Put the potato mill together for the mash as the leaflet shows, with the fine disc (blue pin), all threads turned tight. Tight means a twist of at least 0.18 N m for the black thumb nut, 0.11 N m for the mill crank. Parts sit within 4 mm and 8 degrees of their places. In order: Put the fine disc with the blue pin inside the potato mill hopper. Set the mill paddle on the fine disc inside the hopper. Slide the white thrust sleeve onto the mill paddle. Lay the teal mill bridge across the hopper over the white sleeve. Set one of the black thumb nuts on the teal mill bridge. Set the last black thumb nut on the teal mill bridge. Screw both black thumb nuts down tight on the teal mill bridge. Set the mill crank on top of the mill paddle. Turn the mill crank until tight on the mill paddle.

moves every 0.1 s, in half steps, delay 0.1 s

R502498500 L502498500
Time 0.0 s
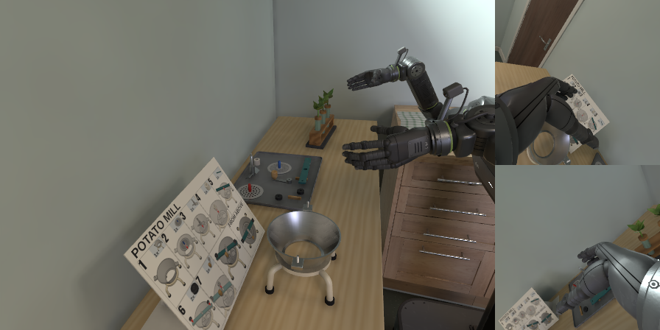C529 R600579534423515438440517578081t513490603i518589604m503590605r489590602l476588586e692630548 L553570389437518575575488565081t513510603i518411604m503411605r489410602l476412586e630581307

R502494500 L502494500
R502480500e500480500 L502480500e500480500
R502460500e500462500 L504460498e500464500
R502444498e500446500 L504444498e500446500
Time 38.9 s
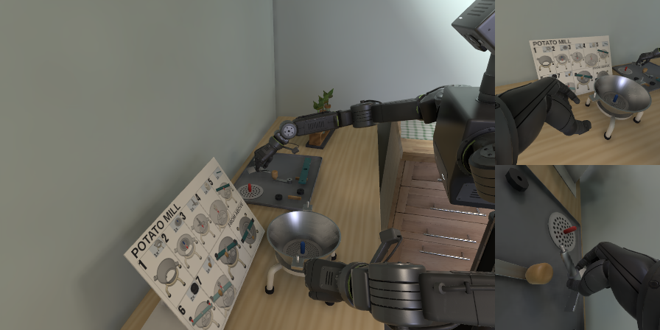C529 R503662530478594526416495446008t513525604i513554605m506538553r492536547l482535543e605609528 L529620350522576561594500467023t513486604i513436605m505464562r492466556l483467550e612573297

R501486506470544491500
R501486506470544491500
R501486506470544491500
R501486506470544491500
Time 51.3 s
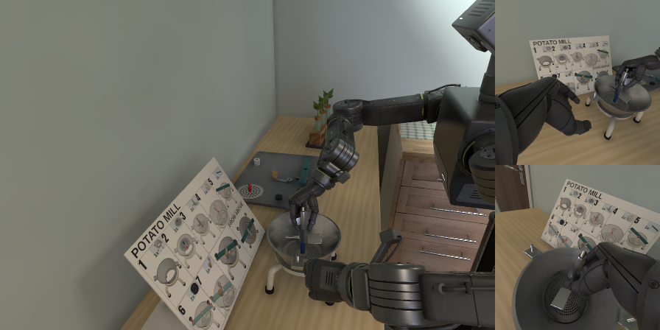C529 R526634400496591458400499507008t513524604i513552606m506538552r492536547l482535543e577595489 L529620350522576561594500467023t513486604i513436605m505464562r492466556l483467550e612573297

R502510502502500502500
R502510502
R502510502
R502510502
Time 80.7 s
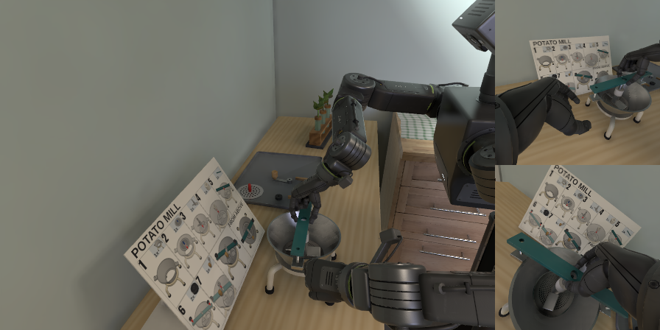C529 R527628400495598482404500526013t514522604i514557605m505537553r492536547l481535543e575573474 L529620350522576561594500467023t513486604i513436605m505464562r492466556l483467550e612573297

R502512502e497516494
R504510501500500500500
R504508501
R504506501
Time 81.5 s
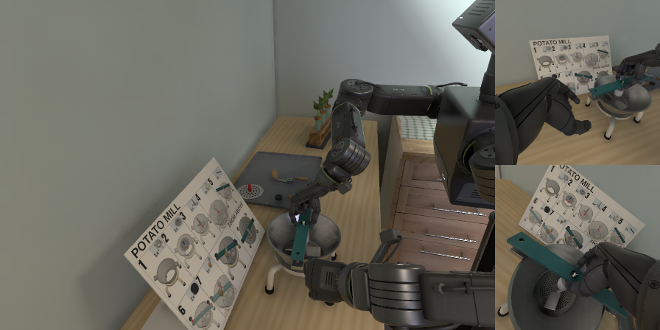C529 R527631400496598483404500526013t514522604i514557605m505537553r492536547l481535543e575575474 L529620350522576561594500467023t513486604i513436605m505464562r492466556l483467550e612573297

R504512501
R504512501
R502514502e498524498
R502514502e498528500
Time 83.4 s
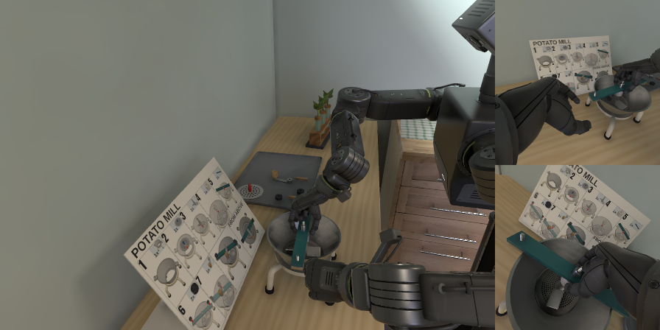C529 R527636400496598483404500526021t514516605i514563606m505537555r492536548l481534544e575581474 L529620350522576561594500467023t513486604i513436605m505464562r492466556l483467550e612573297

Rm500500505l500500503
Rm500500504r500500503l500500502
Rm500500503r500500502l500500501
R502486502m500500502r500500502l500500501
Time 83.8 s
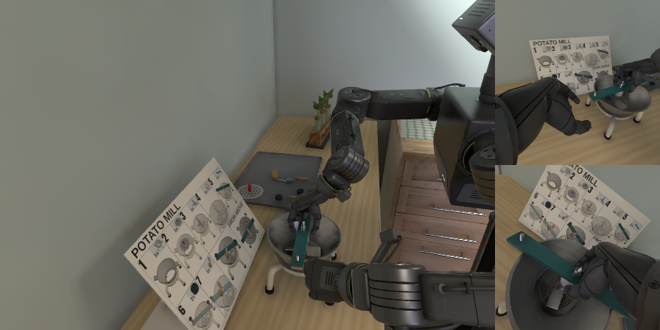C529 R527636400496598483404500526023t513515605i513564606m505537561r492534553l481534548e575581474 L529620350522576561594500467023t513486604i513436605m505464562r492466556l483467550e612573297

R502462502
R504440522498504500500l501500501
R503428556493510505500l501499502e507460556
R505438601487516508500e518438594
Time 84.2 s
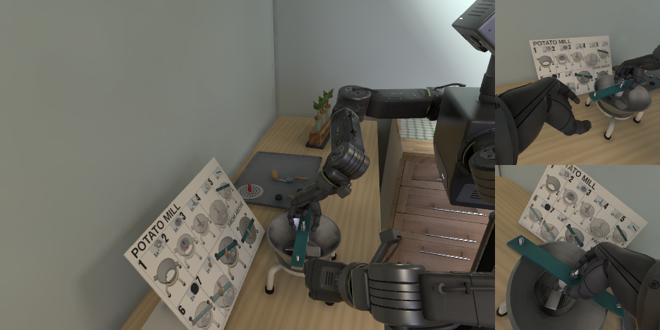C529 R527631401495598482404500527023t513514605i513564606m505537562r492534555l482533549e575578477 L529620350522576561594500467023t513486604i513436605m505464562r492466556l483467550e612573297

R506460641482524511500e530442627
R506482667478528514500e541464645
R508498679478530514500e553490655
R508512681476532514500e563516654
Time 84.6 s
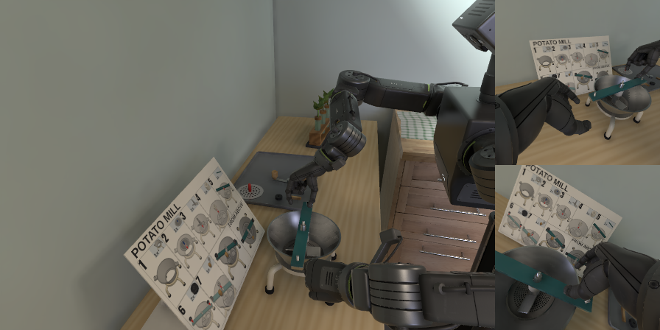C529 R527625421486596474408497539023t513514605i513564606m505537562r492534555l482533550e580571498 L529620350522576561594500467023t513486604i513436605m505464562r492466556l483467550e612573297

R508526679478532514500e571530646
R508544677478532514500e580546639
R507558673478530514500e586552623
R508572667478528514500
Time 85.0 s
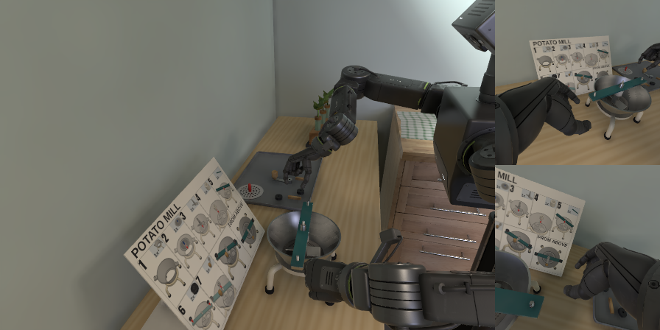C529 R527628448474590466416496554023t513514605i513564606m505537562r492534555l482533550e592577520 L529620350522576561594500467023t513486604i513436605m505464562r492466556l483467550e612573297

R507584661480528512500
R508594655480526512500
R508600653482526511500e591572568
R507604647482526513500e586570554
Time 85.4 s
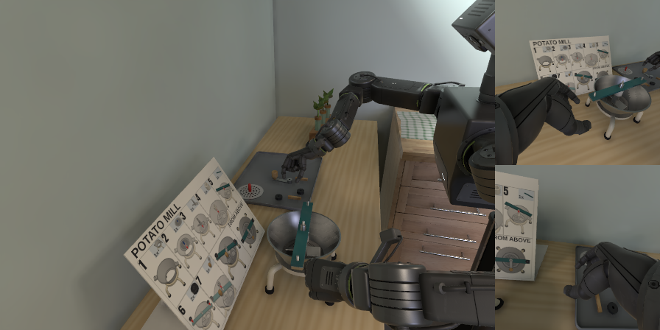C529 R527641472463584460425498566023t513514605i513564606m505537562r492534555l482533550e606588534 L529620350522576561594500467023t513486604i513436605m505464562r492466556l483467550e612573297

R504606641482526513500e578566542
R499596612486522511500e553556524
R491578566
R488554526
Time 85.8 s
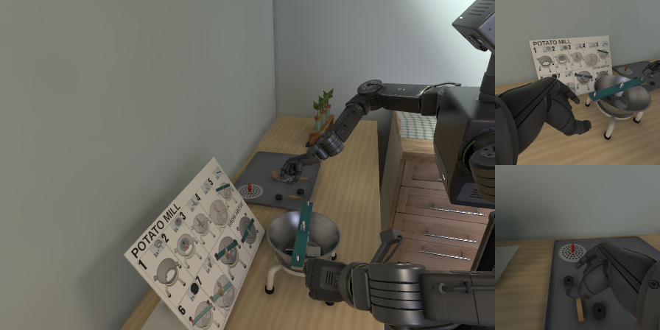C529 R526656492453578458433500575023t513514605i513564606m505537562r492534555l482533550e616597539 L529620350522576561594500467023t513486604i513436605m505464562r492466556l483467550e612573297

R490530504498504502500
hold
hold
hold
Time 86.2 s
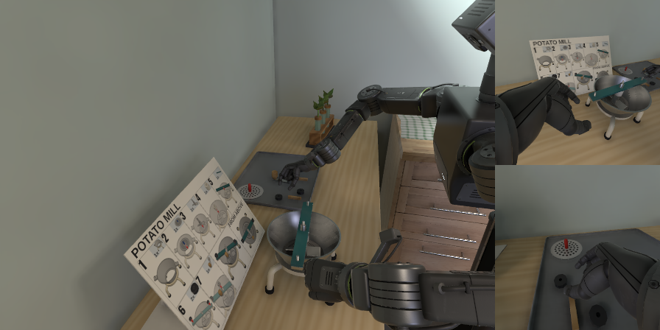C529 R525661494451577459435500576023t513514605i513564606m505537562r492534555l482533550e615599538 L529620350522576561594500467023t513486604i513436605m505464562r492466556l483467550e612573297

hold
R493512493
R483524485
R474538478
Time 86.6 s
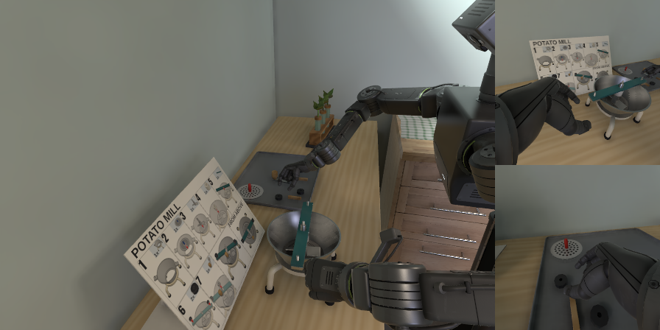C529 R524663493451577459435500576023t513514605i513564606m505537562r492534555l482533550e614600537 L529620350522576561594500467023t513486604i513436605m505464562r492466556l483467550e612573297

R472542476
R476536480
R483528485
R492516491
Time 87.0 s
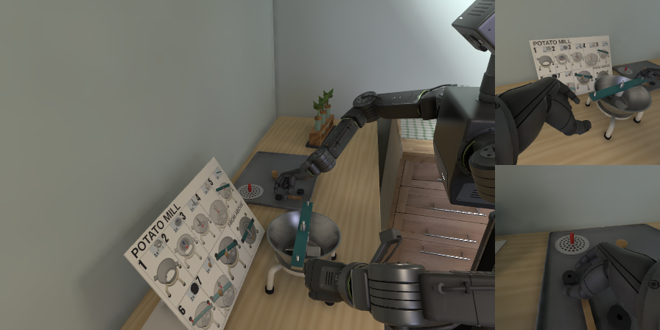C529 R519669490451577459435500576023t513514605i513564606m505537562r492534555l482533550e609605533 L529620350522576561594500467023t513486604i513436605m505464562r492466556l483467550e612573297

hold
hold
Rt500503500i500497500
Rt500505500i500494500
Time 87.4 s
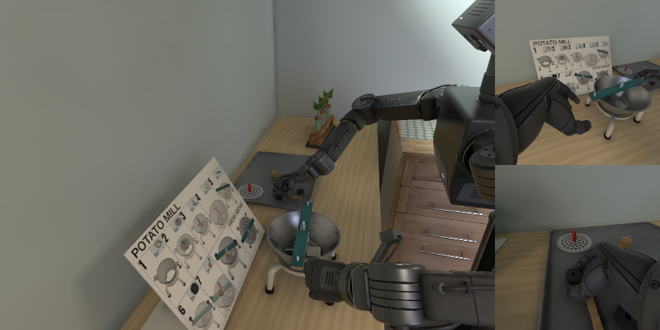C529 R519670489451577459435500576022t513515605i513563606m505537562r492534555l482533550e609606532 L529620350522576561594500467023t513486604i513436605m505464562r492466556l483467550e612573297

Rt500505500
Rt500505500i500494500
Rt500505500i500494500
Rt500505500i500494500
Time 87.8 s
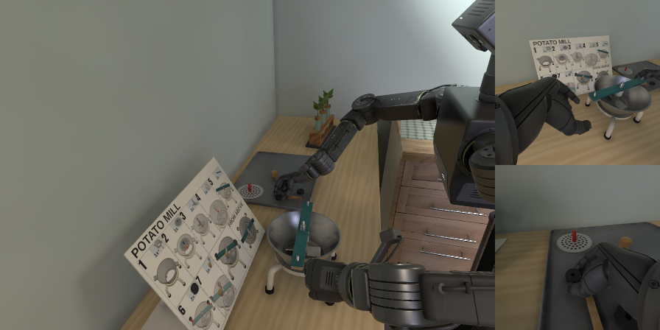C529 R519670489451577459435500576014t513520605i513557606m505537562r492534555l482533550e609606532 L529620350522576561594500467023t513486604i513436605m505464562r492466556l483467550e612573297

Rt500502499i500496499
Rt500507498i501492497m500500499r500500499l500500499
Rt501511497i502488496m500500497r500500497l500500498
Rt501513497l501500498
Rt501513497i502489497m500500497l501500498
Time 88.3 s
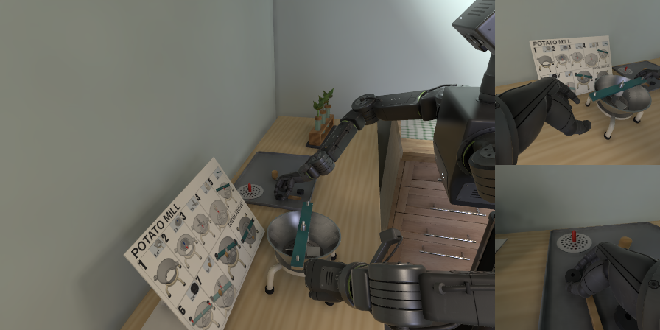C529 R519670489451577459435500576012t513521604i513555605m505537560r492534553l482533549e609606532 L529620350522576561594500467023t513486604i513436605m505464562r492466556l483467550e612573297

Rm500500497r500500498l501500498
Rr500500498
Rm500500497r500500498l500500498
hold
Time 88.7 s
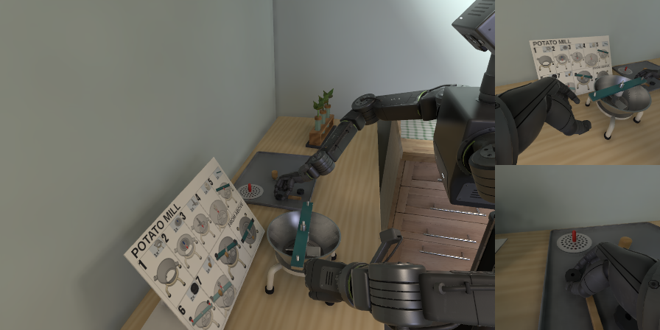C529 R519670489451577459435500576012t513521604i513555605m506537556r492534550l482533546e609606532 L529620350522576561594500467023t513486604i513436605m505464562r492466556l483467550e612573297

Rm500500498r500500498l500500498
Rm500500498r500500498
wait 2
R502476500m500501499r500501499l500501499e499484504
R502452500e500466510
R501420494500498500500e500450514
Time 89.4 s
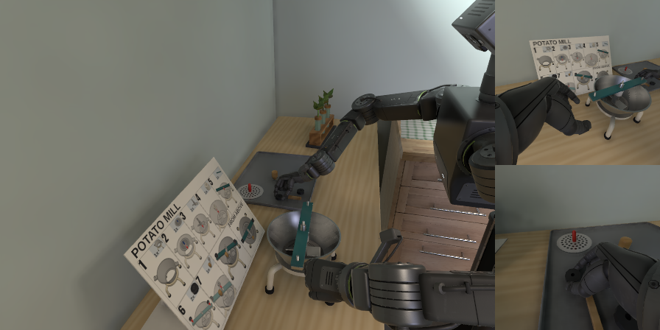C529 R519669489451577459436500576012t513521604i513555605m506537553r492534548l482533544e609604533 L529620350522576561594500467023t513486604i513436605m505464562r492466556l483467550e612573297

R501402482500494500500e498438514
R502394453500486500500t502513497r499501499l500501499
R501398423500478500500
R503406396500470500500
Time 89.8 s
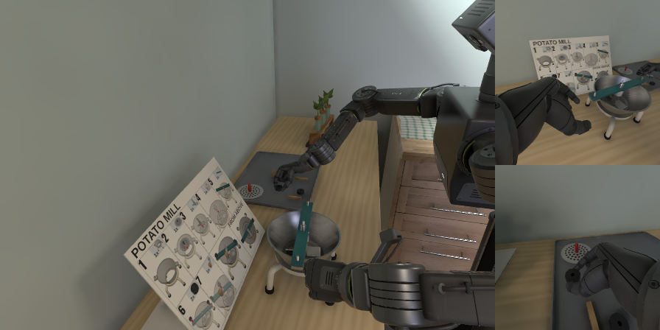C529 R519655485452577457433500574012t513521604i513555605m506538553r492535547l482534543e608595534 L529620350522576561594500467023t513486604i513436605m505464562r492466556l483467550e612573297

R502414380500466500500e457450473
R503420372500462498500e452448466
R502422368500462498500e449448460
R502424368498462498500e447452452 Le498498500
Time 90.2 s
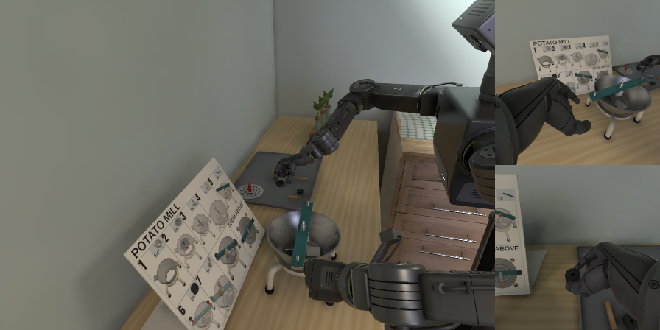C529 R519642467461577450421500561012t513522605i513555605m506538553r491535547l482535543e601588530 L529620350522576561594500467023t513486604i513436605m505464562r492466556l483467550e612573297

R502424366498462500500e446452446
R501430364498464500500e445454440 Le496502501
R503434362500464500500e444456430
R502446358500468500500e442464421
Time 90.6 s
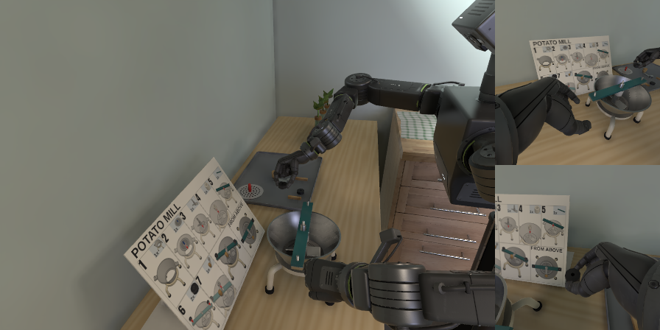C529 R519630446472577443411501545012t513522605i513555605m506538553r491535547l482535543e592581521 L529620350522576561594500467023t513486604i513436605m505464562r492466556l483467550e612573297

R502456356500470500500e443470412
R503470351498472500500
R503480349498474500500
R503488347500478500500e449500389
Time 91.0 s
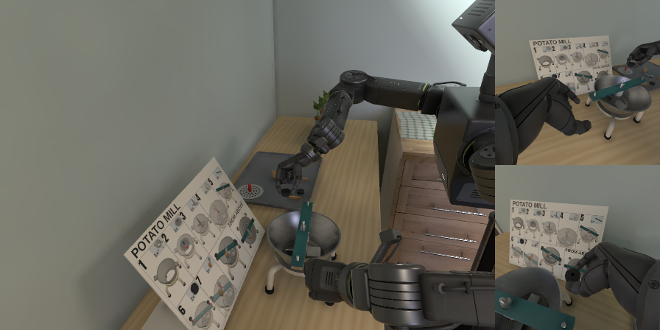C529 R519624423482577439405501530012t513522605i513555605m506538553r491535547l482535543e584577507 L529620350522576561594500467023t513486604i513436605m505464562r492466556l483467550e612573297

R503494347500480500500e454502382
R505496347500480500500e459516379
R505498347498480500500e465550380
R505498347498480500500e475574378
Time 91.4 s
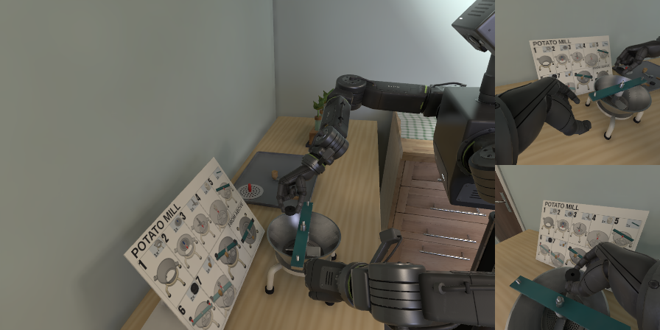C529 R519623400489577438402502519012t513522605i513555605m506538553r491535547l482535543e577579489 L529620350522576561594500467023t513486604i513436605m505464562r492466556l483467550e612573297

R504500353498482500500e483576377
R503512386498486500500
R503520422
R504520461498496502500
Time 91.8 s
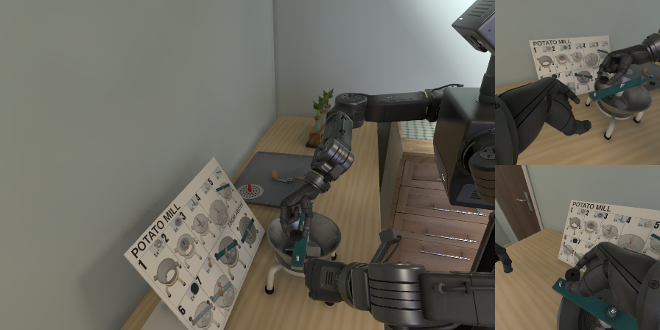C529 R519624378496577437400502509012t513522605i513555605m506538553r491535547l482535543e575588473 L529620350522576561594500467023t513486604i513436605m505464562r492466556l483467550e612573297

hold
hold
hold
R502500500
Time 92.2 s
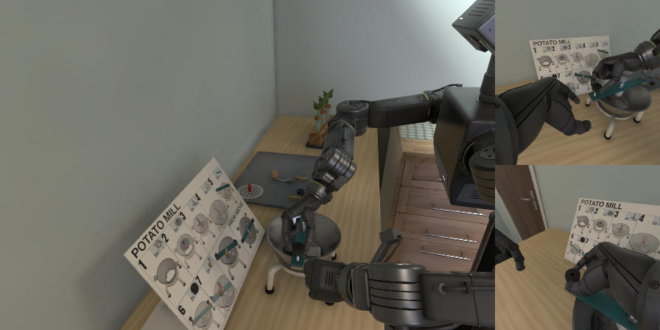C529 R519626375496577436400501508012t513522605i513555605m506538553r491535547l482535543e575590471 L529620350522576561594500467023t513486604i513436605m505464562r492466556l483467550e612573297

hold
hold
hold
R503502504
R503506504
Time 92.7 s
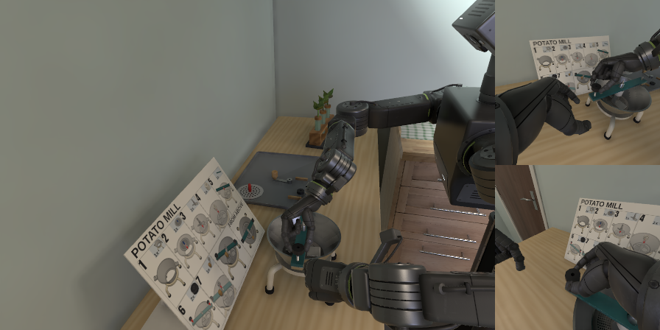C529 R519626375496577436400501508012t513522605i513555605m506538553r491535547l482535543e575590471 L529620350522576561594500467023t513486604i513436605m505464562r492466556l483467550e612573297

R503508504
R502508502
R502508502
R502508502
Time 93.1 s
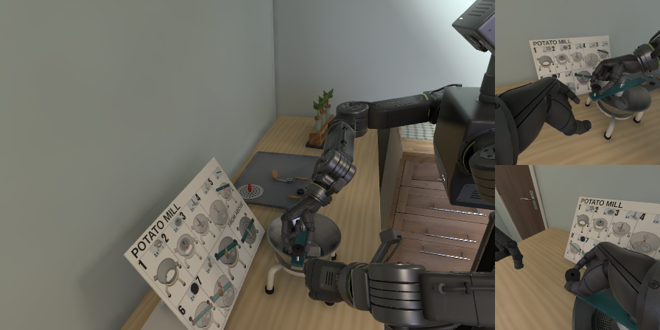C529 R519628375496577436400501508012t513522605i513555605m506538553r491535547l482535543e575591471 L529620350522576561594500467023t513486604i513436605m505464562r492466556l483467550e612573297

R502508502
R502508502e501516494
R502508502e504526497
R504510501e503528495
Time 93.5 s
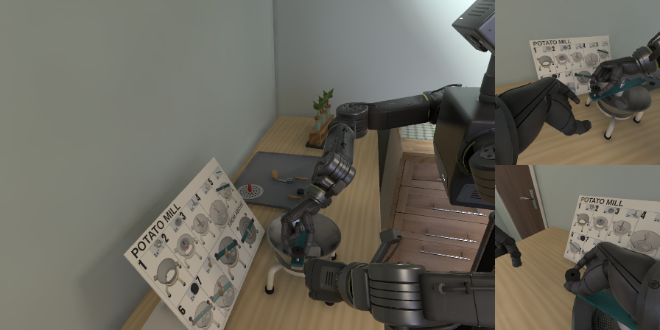C529 R519629375496577436400501508012t513522605i513555605m506538553r491535547l482535543e575593471 L529620350522576561594500467023t513486604i513436605m505464562r492466556l483467550e612573297

R502510502e503522495
R502510502e501512496
R502506502e501508496
hold
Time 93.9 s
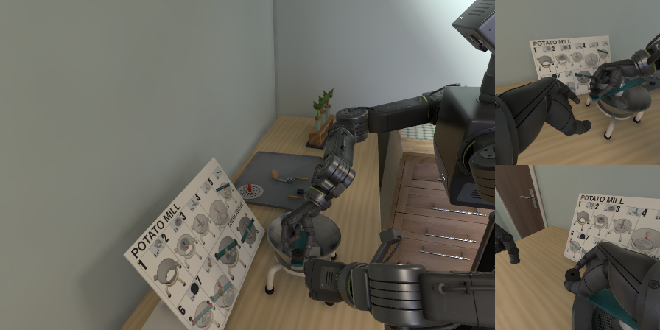C529 R519631375496577436400501508012t513522605i513555605m506538553r491535547l482535543e575596471 L529620350522576561594500467023t513486604i513436605m505464562r492466556l483467550e612573297

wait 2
Rt501509498i500491498r500501500
Rt500503499i500497499
Rt500499500i500501500r500499500
Rt500499500i501501500r500499500
Rt500498500i500502500
Rt500498500i500502500
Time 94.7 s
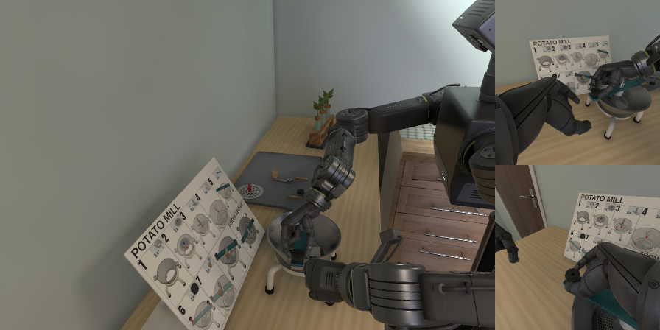C529 R519631375496577436400501508015t513520605i513557605m506538553r491535547l482535543e575596471 L529620350522576561594500467023t513486604i513436605m505464562r492466556l483467550e612573297

Rt500495500i500506500m500500501r500500501l500500501
Ri500506500m500499505r500500503l501498502
Rm500498506r500499503l500499504
Rt499499500m500499506r500499505l500499503
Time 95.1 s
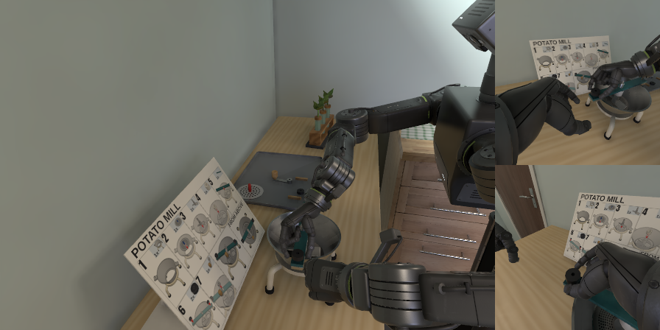C529 R519631375496577436400501508022t513515605i513563605m506537557r492534550l482533545e575596471 L529620350522576561594500467023t513486604i513436605m505464562r492466556l483467550e612573297

Rm500500504
Rm500500503r500500503l500500502
Rl500500502
Rr500500502
Rl501500501 Le494486503
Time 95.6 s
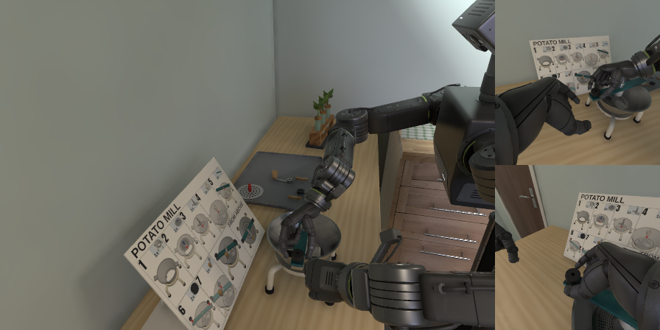C529 R519631375496577436400501508023t512515605i513564605m506536562r492534554l481533548e575596471 L529620350522576561594500467023t513486604i513436605m505464562r492466556l483467550e612573297

R504496501l501500501 L503498504t500499500
R505478503 L497496517490496502500e489470506
R504458511502498500500l500500501 L490494534476490504500e480456512
R511452551504494499500 L481492556461482507500
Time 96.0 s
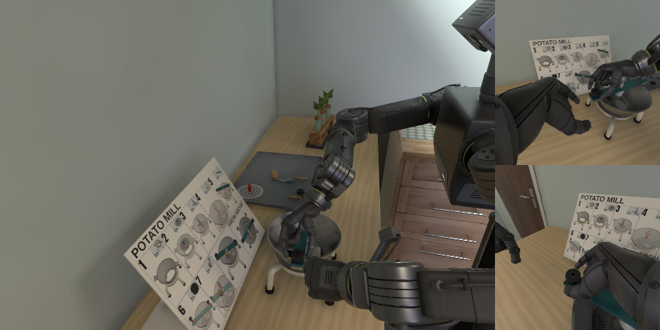C529 R519629375496577436400501508023t512515605i513564605m506536562r492534555l482533549e575595472 L528620351521579558595499468022t513485604i513436605m505464562r492466556l483467550e611569298

R518460596506488501500 L476490573449476509500
R523476638508484501500e514480633 L473490582441474512500
R527486658511480502500e527480646 L472496588440474514500
R528494666510478500500 L477504589440476514500
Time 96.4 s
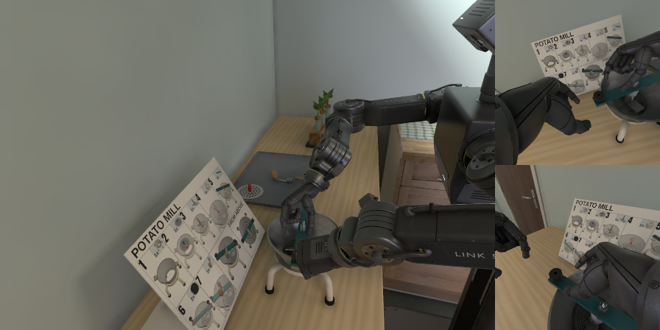C529 R522624392499579439400500501022t512515605i513564605m506536562r492534555l482533550e576592488 L524620360511593534598495482022t513485604i513436605m505464562r492466556l483467550e602552305

R530498665512478500500 L478512587442478514500
R530504665514478502500e560478638 L480512576449480513500
R532508665516478501500e566474629 L481508558458482513500
R532516665519478503500e573476619 L488502537474488513500
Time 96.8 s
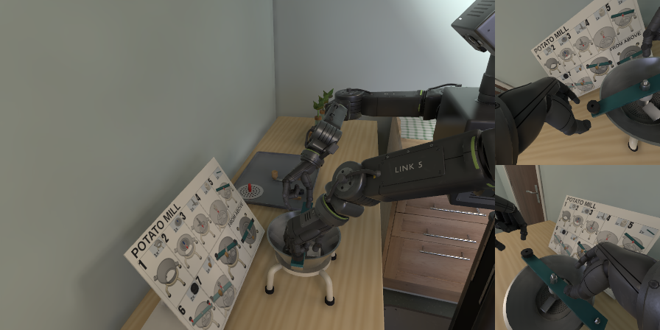C529 R526625417505583445400499490022t512515605i513564605m506536562r492534555l482533550e585589510 L520622371504600506600497494022t513485604i513436605m505464562r492466556l483467550e586539319

R532524663521478505500e577486609
R532530663523478506500e580486598 L499498508495498505500
R531540661527480506500
R531548657532480507500
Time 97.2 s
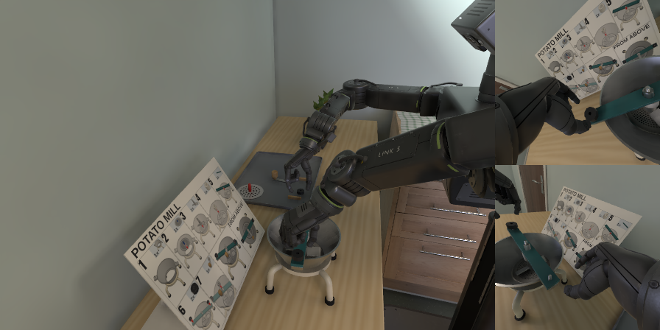C529 R530629442508589456402498479022t512515605i513564605m506536562r492534555l482533550e597587526 L519622374500600500600500497022t513485604i513436605m505464562r492466556l483467550e582538321

R530556655534480508500
R530562653536480510500
R530566651538480510500
R529568649539482512500e570504545
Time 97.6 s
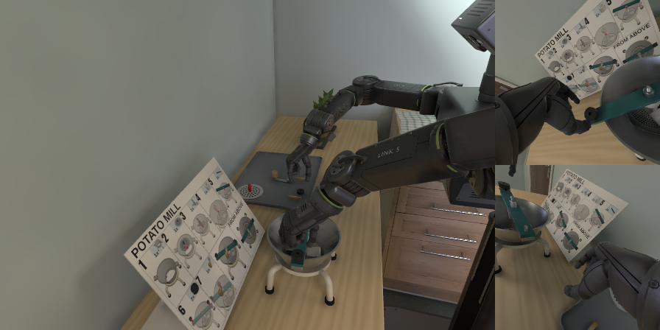C529 R534639466507596473405498469022t512515605i513564605m506536562r492534555l482533550e609588536 L519622374500600500600500497022t513485604i513436605m505464562r492466556l483467550e582539322

R529570645540482511500
R528572641539482512500
R528574629536484510500
R522570596526488508500
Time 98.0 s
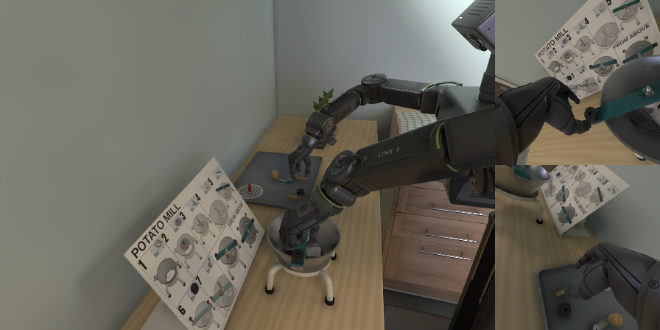C529 R538650488502600493408499460022t512515605i513564605m506536562r492534555l482533550e619589542 L519622374500600500600500497022t513485604i513436605m505464562r492466556l483467550e582538321

R514560557
R508544525
hold
R502510502502500500500
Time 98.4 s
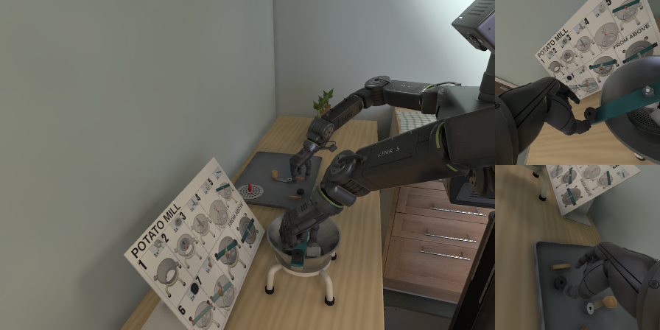C529 R540658496500600499410500457022t512515605i513564605m506536562r492534555l482533550e622592543 L519622374500600500600500497022t513485604i513436605m505464562r492466556l483467550e582538322

hold
hold
R500516500
R500534500
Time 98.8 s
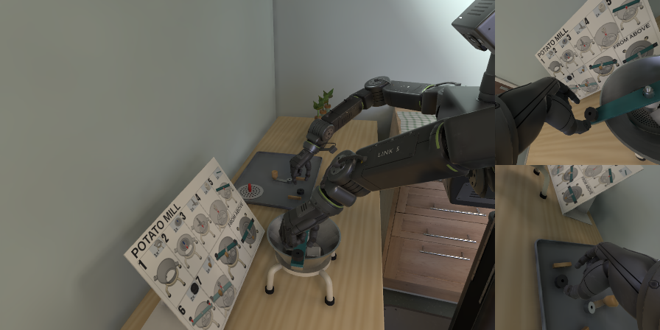C529 R540658496500600500410500457022t512515605i513564605m506536562r492534555l482533550e622592542 L519622374500600500600500497022t513485604i513436605m505464562r492466556l483467550e582538322

R500552500
R502558498e488524492
R502550500e491518493
R504538499e491516493
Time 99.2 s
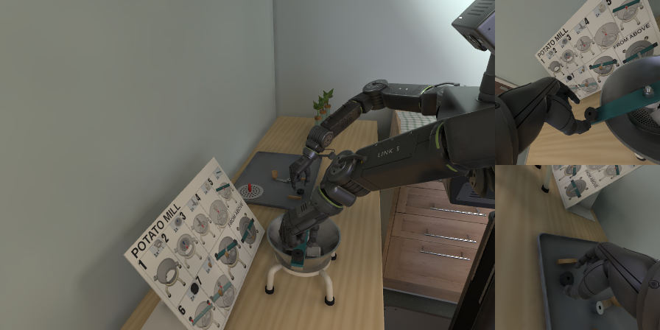C529 R539667496501600500410500457022t512515605i513564605m506536562r492534555l482533550e620595541 L519622374500600500600500497022t513485604i513436605m505464562r492466556l483467550e582538322

R502522500e495508497
R502510500
hold
Rt500503500i499497500
